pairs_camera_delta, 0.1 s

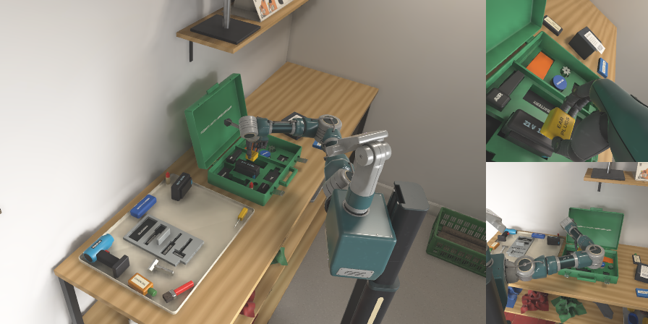R 42 -40 1876, -8 78 62, 48 -52 71, 37, tips 15 19 124, 23 71 125, 6 71 125, -10 42 56, -22 42 51. Base. Camera 1284, 7 -78 -62

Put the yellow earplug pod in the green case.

position x=+21 y=-10 z=+14 rotation rx=+0.3 ry=+0.2 rz=-0.2 grip=-15 thumb thumb_x=+1 thumb_y=+22 thumb_z=-6 index index_x=-1 index_y=-11 index_z=-3 middle middle_x=+0 middle_y=-12 middle_z=-4 ring ring_x=+0 ring_y=+0 ring_z=+0 little little_x=+1 little_y=-1 little_z=+1 | base forward=+0 left=+0 turn_left=+0.0
